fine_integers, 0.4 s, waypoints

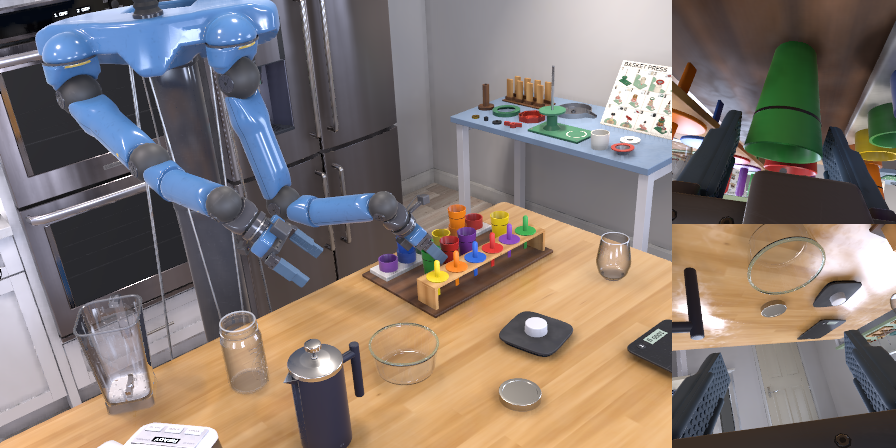R 603 390 287, 13 73 -67, -95 27 12, 94. L 232 692 83, -23 57 -79, -92 -38 -1, 68. Base. Camera 1955 546 1049, -89 -6 -44, -1 99 -11
60315,39000,28714,-14174,19841,7634,9400,23159,69173,8329,-22149,14786,7613,6814,0,0,0

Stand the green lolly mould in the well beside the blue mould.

60310,38986,28715,-14176,19844,7634,9400,23165,69175,8363,-22073,14875,7589,4414,-6,-7,0
